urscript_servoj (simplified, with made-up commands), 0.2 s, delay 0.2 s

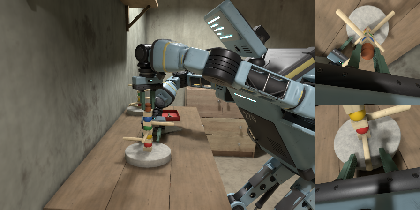R joints -52 130 64 106 134 -19 125, 555 -109 828, 26 79 -56, 95 -32 0, 53. L joints 146 -4 -100 53 -65 95 161, 578 -33 1001, -1 1 -100, 96 27 -1, 28. Torso joints 315. Base. Camera 705 884 1225, -17 -96 -23, -98 18 0
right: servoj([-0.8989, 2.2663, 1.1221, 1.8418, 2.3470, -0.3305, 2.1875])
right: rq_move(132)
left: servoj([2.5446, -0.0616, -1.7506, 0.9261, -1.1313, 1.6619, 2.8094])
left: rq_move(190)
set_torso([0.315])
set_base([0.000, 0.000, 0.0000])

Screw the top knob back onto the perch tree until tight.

right: servoj([-0.9259, 2.2700, 1.1268, 1.8297, 2.3432, -0.3318, 2.1629])
left: servoj([2.5139, -0.0573, -1.7034, 0.9334, -1.1892, 1.6747, 2.2858])
left: rq_move(211)
